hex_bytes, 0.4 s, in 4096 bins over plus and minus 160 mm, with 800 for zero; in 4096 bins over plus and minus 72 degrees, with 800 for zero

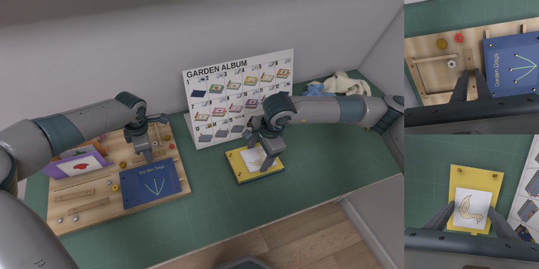R 208 685 380, 0 100 0, -32 0 95, 89. L -188 692 390, 0 100 0, 33 0 -95, 19. Base. Camera 1522, 1 82 57, 100 -1 0

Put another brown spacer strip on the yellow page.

8007FE865800800800745800800800800800800FFF800800800
